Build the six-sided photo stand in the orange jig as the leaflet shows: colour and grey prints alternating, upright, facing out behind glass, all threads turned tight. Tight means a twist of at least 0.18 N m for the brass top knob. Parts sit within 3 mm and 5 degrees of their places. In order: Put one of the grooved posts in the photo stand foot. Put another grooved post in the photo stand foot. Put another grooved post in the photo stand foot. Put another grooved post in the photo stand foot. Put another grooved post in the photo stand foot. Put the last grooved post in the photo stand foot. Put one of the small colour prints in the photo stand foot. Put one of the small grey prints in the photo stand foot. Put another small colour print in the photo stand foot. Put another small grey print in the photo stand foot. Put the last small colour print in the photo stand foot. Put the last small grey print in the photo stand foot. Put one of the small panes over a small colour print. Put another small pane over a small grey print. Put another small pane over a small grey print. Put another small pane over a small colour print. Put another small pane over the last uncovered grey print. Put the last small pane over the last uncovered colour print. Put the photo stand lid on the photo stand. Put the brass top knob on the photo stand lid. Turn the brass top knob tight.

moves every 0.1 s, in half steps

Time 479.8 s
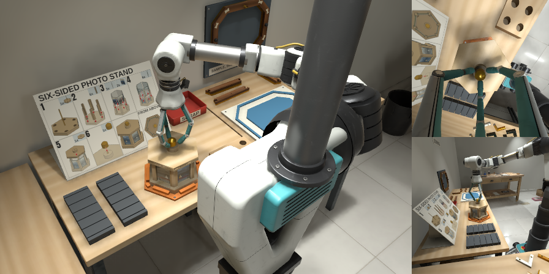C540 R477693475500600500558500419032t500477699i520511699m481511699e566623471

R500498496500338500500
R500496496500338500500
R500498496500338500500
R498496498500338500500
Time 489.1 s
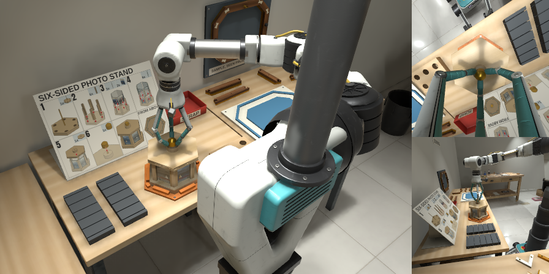C540 R477693475500600500408500539022t500483699i515510699m485509699e566614474

hold
hold
R500494496500548500500i485489494m515492495e500498500
R500494496500596500500t500512497
R500494496500638500500t500512496m515491494
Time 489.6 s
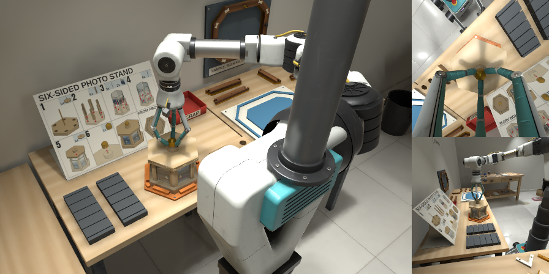C540 R477693475500600500417500556022t500483699i516509699m486509699e566614474

R500496496500654500500i483491493
R500496496500660500500t500513496i482491493m514490494
R500494496500662500500
R500494496500662500500
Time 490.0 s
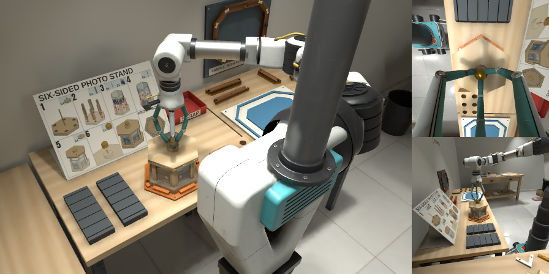C540 R477693475500600500487500599022t500483699i515509699m486509699e566616473

R500494496502662500500
R500494496502662500500
R500494498500664500500
R500496498500664500500e502510498
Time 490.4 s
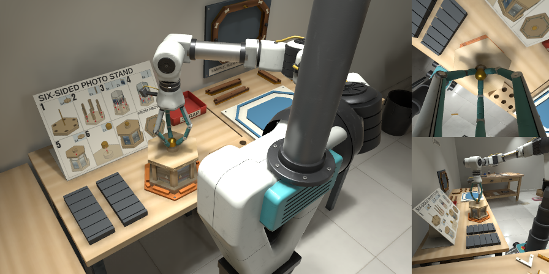C540 R477693475500600500576500565022t500483699i515509699m486509699e566618473

R500496498500664500500
R500494498500662500500
R500494498500662500500
R500494498500662500500
